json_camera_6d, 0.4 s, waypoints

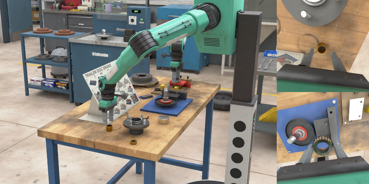R 232 -76 2410, 0 95 31, 42 -28 86, 59. L -155 150 2013, 0 95 30, -41 27 -87, 54. Base. Camera 806, 0 -95 -30
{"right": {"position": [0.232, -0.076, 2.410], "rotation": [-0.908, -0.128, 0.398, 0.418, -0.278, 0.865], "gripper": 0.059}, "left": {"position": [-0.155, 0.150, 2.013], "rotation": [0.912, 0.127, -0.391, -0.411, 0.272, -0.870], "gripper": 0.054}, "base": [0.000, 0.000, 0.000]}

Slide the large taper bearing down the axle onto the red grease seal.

{"right": {"position": [0.169, -0.062, 2.327], "rotation": [-0.909, -0.130, 0.397, 0.418, -0.273, 0.867], "gripper": 0.049}, "left": {"position": [-0.155, 0.150, 2.013], "rotation": [0.912, 0.127, -0.391, -0.411, 0.272, -0.870], "gripper": 0.054}, "base": [0.000, 0.000, 0.000]}
